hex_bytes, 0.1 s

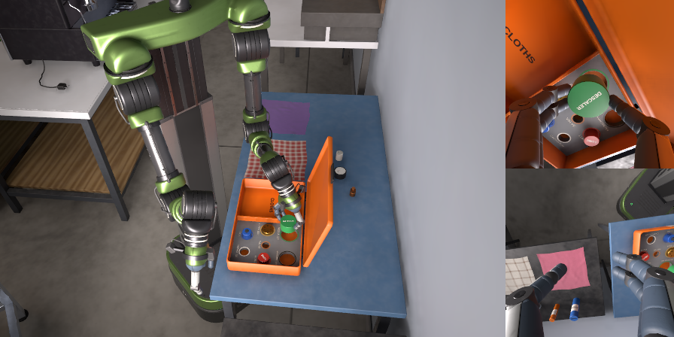R -186 1040 636, 1 100 1, 17 -1 99, 66, tips 0 -42 145, 12 41 147, -12 40 146. L 74 1245 983, -1 100 1, 70 1 -72, 51, tips 0 34 145, 12 -34 146, -12 -35 147. Base. Camera 1334, -3 70 71, 100 5 0

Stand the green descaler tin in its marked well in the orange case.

87C79181C8057FE8427A18008008008008008008008008007F7803814800800800B58800800800800800800800800800800800800
